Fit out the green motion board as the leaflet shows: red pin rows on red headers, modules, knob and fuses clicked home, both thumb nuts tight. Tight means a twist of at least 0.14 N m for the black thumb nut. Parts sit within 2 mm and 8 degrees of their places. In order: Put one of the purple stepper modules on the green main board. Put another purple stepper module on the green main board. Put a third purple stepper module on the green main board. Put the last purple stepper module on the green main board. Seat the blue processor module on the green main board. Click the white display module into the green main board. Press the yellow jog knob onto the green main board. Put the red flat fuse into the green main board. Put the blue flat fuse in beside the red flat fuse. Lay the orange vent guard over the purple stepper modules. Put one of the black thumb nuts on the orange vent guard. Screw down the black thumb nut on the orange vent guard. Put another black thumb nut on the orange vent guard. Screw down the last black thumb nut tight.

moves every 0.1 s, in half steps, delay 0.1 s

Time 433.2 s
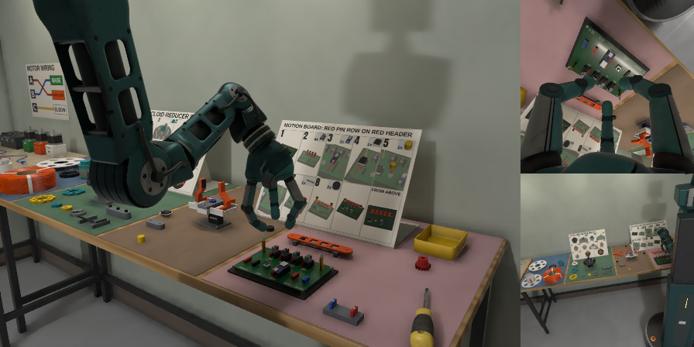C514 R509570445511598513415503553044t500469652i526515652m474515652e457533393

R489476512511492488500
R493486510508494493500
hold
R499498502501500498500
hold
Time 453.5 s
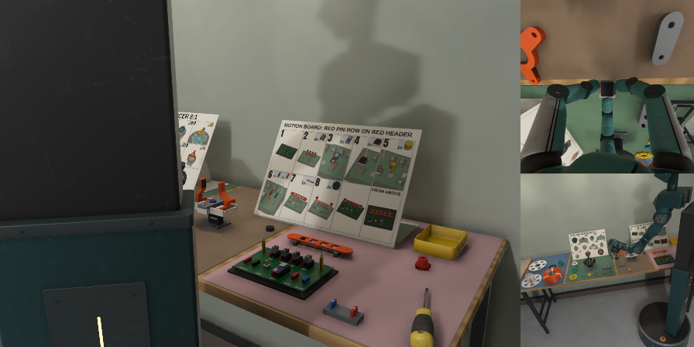C514 R432588545497599516403502474024t500479651i519511651m485509650e433532467

R492486524529558522500t500510496i489490494m506495497
R493486522526558525500t500511495i489490493m507495496
R494488521524558528500t500509496i491491495m504497498
R494488521519558532500t500510495i490490494m505496497
R494490518512558534500t500511495i489489494m505496497
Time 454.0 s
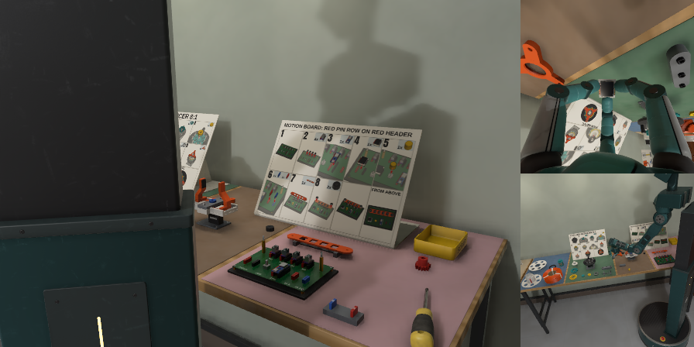C514 R430584552494590544405481526023t500479651i518511650m486508650e434532467

R495490514507558535500i489489493m505496497
R494492511501560536500i489489493m505496497
R496492509498558536500i489489493m505496497
R495492506497558538500i489488493m505496497
R496492502497558538500i489488493m505496497
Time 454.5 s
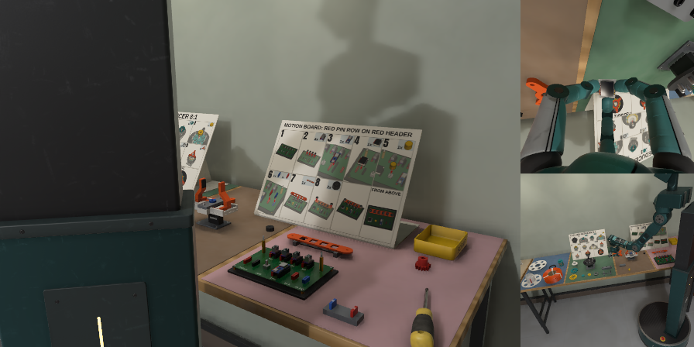C514 R428581556493585552443454568023t500479651i518511650m486508649e435529473

R496492499495558536500i489488493m504496498
R495492496494558538500i489488493m504496498
R496492492494558538500i489488493m504496498
R498494489495558536500i489488493m504496498
R498494486495556536500t501512495i489488493m504496498
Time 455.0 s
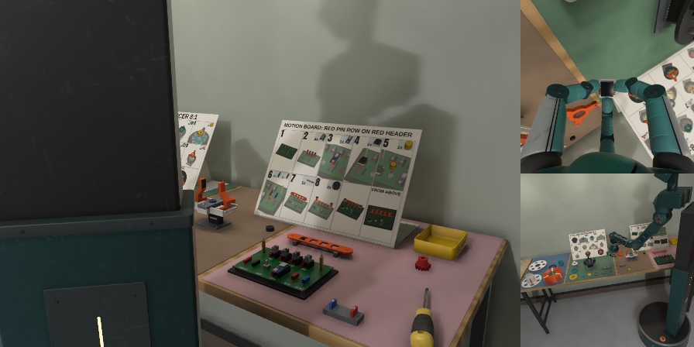C514 R426579555493585552505448586023t500479651i518511650m485508650e439528475

R498494483494558538500i489488493m504496498
R498494479494558538500i489488493m504496498
R500494477494558535500i489487493m504496498
R500496473492558534500t501512495i489487493m504496498
R500496470491558536500i489487493m504496498
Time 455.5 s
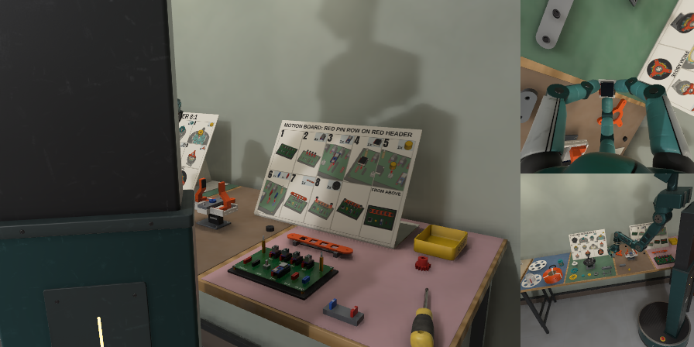C514 R426577550492586551564465569023t500479651i518511650m485509650e444533468

R498496466489560534500i489487493m504496498
R499496464488560533500i489487493m503496498
R500496463484560531500i489487493m503496498
R501496458483560530500t501512494i489487493m503496498
R501496456484560528500t501512494i489487493m503496498
